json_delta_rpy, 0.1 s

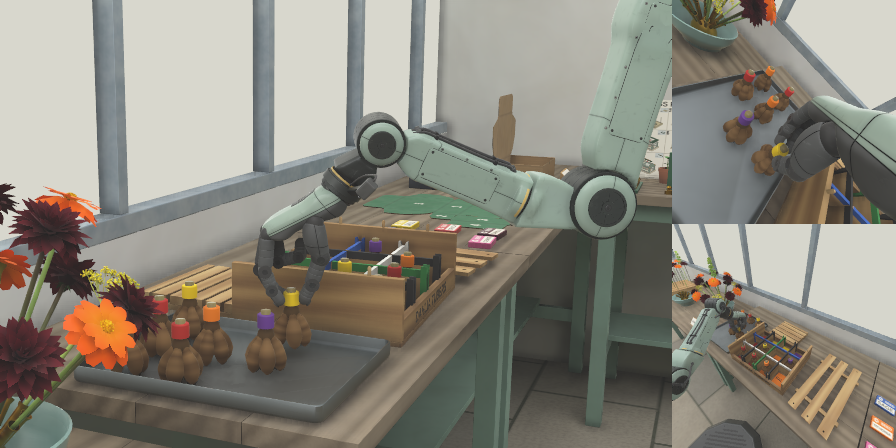R 621 -34 94, 0 0 -100, 97 -25 0, 15, tips 20 37 148, 31 73 150, 8 70 149, -13 48 73. Base. Camera 776 1284 467, -16 -97 -20, -99 16 1

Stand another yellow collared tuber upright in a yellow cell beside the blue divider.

{"arm": {"position": {"x": 0.0, "y": 0.1, "z": 18.0}, "rotation": {"roll": 0.2, "pitch": 0.0, "yaw": 0.0}, "grip": 0.00, "ring": {"ring_x": 0.0, "ring_y": 0.2, "ring_z": -1.0}}}
